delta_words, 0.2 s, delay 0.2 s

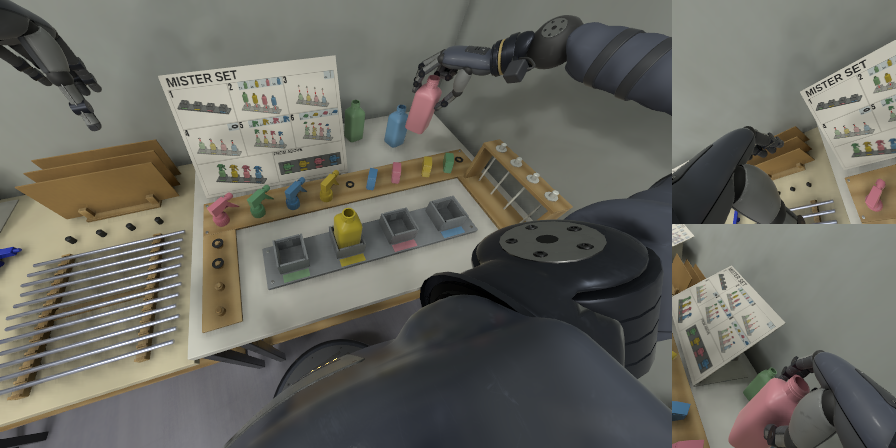R 221 300 570, -33 91 24, -73 -41 54, 50, tips 15 14 124, 24 79 125, 6 79 125, -10 42 56, -22 42 51. L -369 194 350, 0 100 0, 52 0 -85, 96, tips 15 12 123, 21 -106 124, 4 -106 125, -13 -107 122, -28 -104 102. Base. Head -31 56. Camera 527, 0 83 56, 100 0 0

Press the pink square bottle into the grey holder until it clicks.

R left 23 down 25 near 85 ccw 18 close 15t502532492i499484497m500485496r500500500l501499501 L right 0 tipaway 0 B500500500
